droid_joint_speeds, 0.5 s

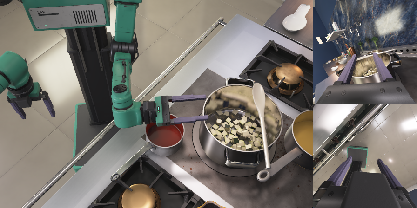R joints 70 50 -72 110 -101 97 -123, 376 -121 146, 0 0 -100, 0 -100 0, 80. L joints 11 -9 -2 104 77 85 51, 451 382 224, 5 99 9, 97 -2 -26, 51. Torso joints 890. Camera 945 201 1012, -55 5 -83, 9 100 0

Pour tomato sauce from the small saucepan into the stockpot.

[0.00, 0.00, 0.00, 0.00, 0.00, 0.00, 0.00, 0.00, -0.60, 0.01, -0.52, 0.20, -0.22, -0.28, -0.49, 0.36, -0.001]
